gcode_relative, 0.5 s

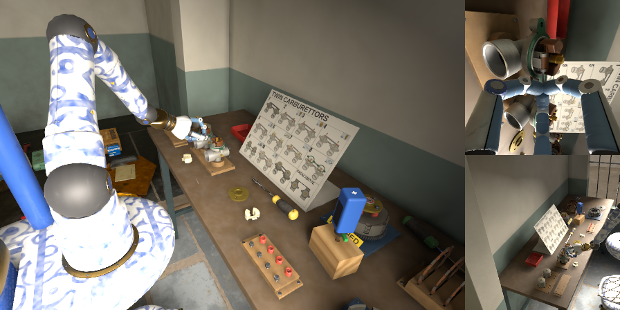R 486 361 947, 86 -1 -52, 44 -52 74, 0, tips 0 -7 133, 7 4 133, -7 4 133. Base. Camera 120 -476 1410, 43 73 -52, 87 -50 2

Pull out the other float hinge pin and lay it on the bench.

G91 G1 X-10.4 Y-9.5 Z5.6
